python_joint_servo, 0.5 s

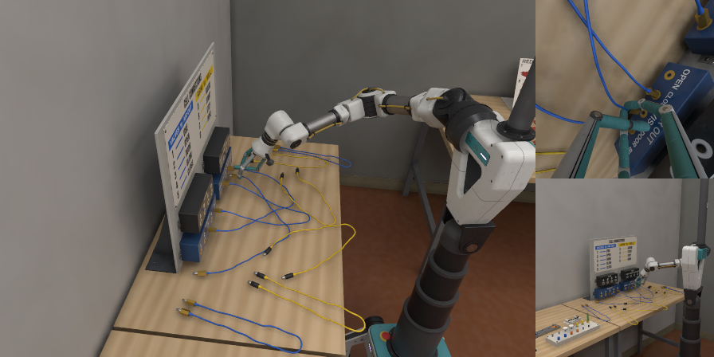R joints 40 63 -54 97 46 -60 46, 664 -469 48, 50 -8 -86, 85 -15 50, 24, tips 0 41 169, 7 1 198, -7 2 198. Torso joints 450. Base. Camera 672 849 1052, -7 -79 -61, -100 6 3
arm.servo_j([0.697, 1.093, -0.942, 1.701, 0.804, -1.048, 0.803])
arm.gripper.move(0.024)
arm.move_thumb(0.000, 0.041, 0.169)
arm.move_index(0.007, 0.001, 0.198)
arm.move_middle(-0.007, 0.002, 0.198)
torso.move(0.450)
base.move(0.000, 0.000, 0.000)

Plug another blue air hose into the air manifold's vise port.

arm.servo_j([0.720, 1.061, -0.944, 1.656, 0.799, -1.054, 0.785])
arm.gripper.move(0.044)
arm.move_thumb(0.000, 0.041, 0.170)
arm.move_index(-0.022, -0.003, 0.186)
arm.move_middle(0.022, 0.001, 0.186)
